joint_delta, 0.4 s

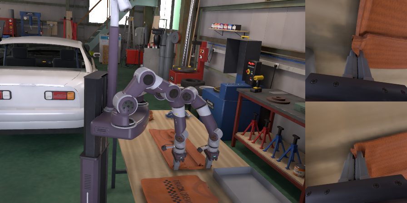R joints -30 37 68 62 47 16 -38, 338 20 841, -7 19 -98, -36 91 20, 7. L joints -16 90 -14 70 -13 42 48, 528 91 842, -8 18 -98, -36 91 20, 6. Torso joints 839. Base. Camera 358 -1501 1654, -12 96 -27, 99 14 7

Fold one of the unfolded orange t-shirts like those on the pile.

R435465381652404476657498 L537383519643515430458494 B500500500
